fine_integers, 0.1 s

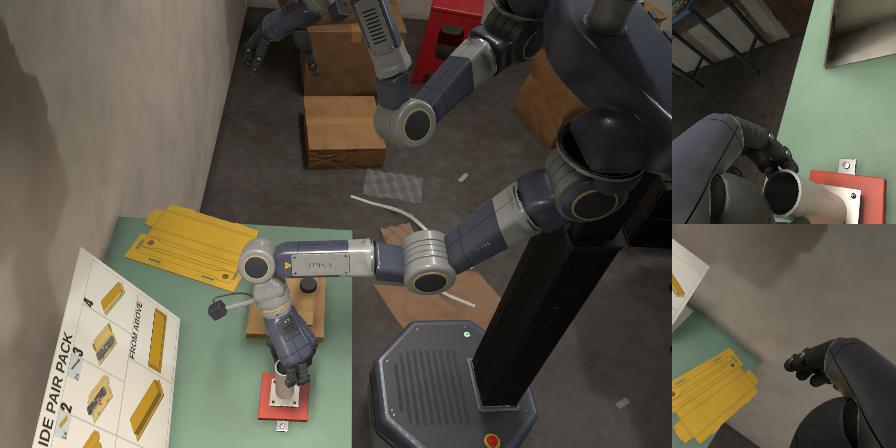R 542 -117 519, 0 0 -100, 100 0 0, 96, tips 15 -12 123, 21 106 124, 4 106 125, -13 107 122, -28 104 102. L 537 288 123, 0 0 -100, 54 -84 0, 34, tips 15 -20 124, 24 -69 126, 6 -69 125, -10 -40 66, -21 -39 60. Base. Camera 546 842 1173, -9 -66 -75, -100 6 7
54172,-11673,51886,-22215,-22207,40,9600,1492,-1204,12306,2112,10566,12424,394,10633,12532,-1256,10669,12162,-2816,10436,10223,53663,28840,12309,-30110,-8886,-11,3406,1504,-2037,12444,2425,-6937,12562,646,-6947,12492,-969,-4010,6582,-2109,-3876,5959,0,0,0

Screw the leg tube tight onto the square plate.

54169,-11649,51890,-22218,-22210,51,9600,1492,-1200,12307,2112,10562,12425,393,10631,12533,-1256,10666,12164,-2816,10434,10224,53689,28860,12319,-30296,-8241,1,1528,1761,-5038,11538,2221,-5646,12159,546,-5857,12037,-969,-4010,6283,-2061,-3876,5704,-5,2,1
